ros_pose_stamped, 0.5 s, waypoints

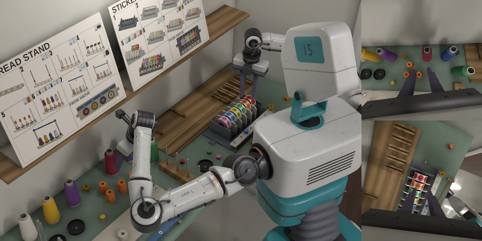R 506 -79 130, 0 0 -100, -81 -58 0, 36. L 391 502 123, 34 24 -91, 53 -85 -2, 36. Base. Camera -810 832 1382, 68 -32 -66, -44 -90 -2
right_pose: {position: {x: 0.5056, y: -0.0791, z: 0.1301}, orientation: {x: -0.889, y: 0.457, z: 0.000, w: 0.001}}
right_gripper: {position: 0.0363}
left_pose: {position: {x: 0.3907, y: 0.5024, z: 0.1232}, orientation: {x: -0.940, y: -0.267, z: -0.201, w: 0.069}}
left_gripper: {position: 0.0362}
base: {forward: 0.0000, left: 0.0000, turn_left: 0.000}

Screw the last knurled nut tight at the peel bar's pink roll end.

right_pose: {position: {x: 0.5056, y: -0.0792, z: 0.1300}, orientation: {x: -0.889, y: 0.457, z: 0.000, w: 0.000}}
left_pose: {position: {x: 0.4200, y: 0.6227, z: 0.0488}, orientation: {x: -0.913, y: -0.319, z: -0.242, w: 0.085}}
base: {forward: 0.0000, left: -0.0001, turn_left: 0.000}
